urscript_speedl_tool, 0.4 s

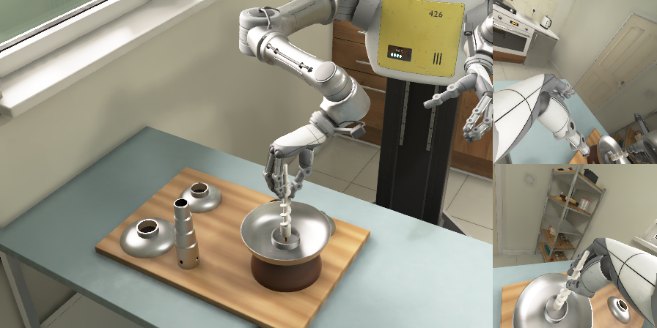R 45 845 1087, -20 93 -30, -94 -26 -20, 7, tips 16 36 134, 25 59 135, 6 59 135, -11 54 131. L 401 738 1194, -82 39 -42, -49 -8 87, 104, tips 9 10 133, 25 -112 135, 7 -113 135, -11 -113 131. Base. Camera 1086, -2 58 82, 100 4 0

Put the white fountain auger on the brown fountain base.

speedl(in_tool([-0.003, -0.002, 0.007, 0.00, 0.00, 0.00]), a=5) # right
rq_move(255) # right
set_thumb([-0.002, 0.001, -0.002]) # right
set_index([0.000, 0.000, 0.000]) # right
set_middle([0.000, 0.000, 0.000]) # right
set_ring([0.000, 0.000, 0.000]) # right
speedl(in_tool([0.000, 0.000, 0.000, 0.00, 0.00, 0.00]), a=5) # left
rq_move(0) # left
set_thumb([0.000, 0.000, 0.000]) # left
set_index([0.000, 0.000, 0.000]) # left
set_middle([0.000, 0.000, 0.000]) # left
set_ring([0.000, 0.000, 0.000]) # left
set_base([0.000, 0.000, 0.000])
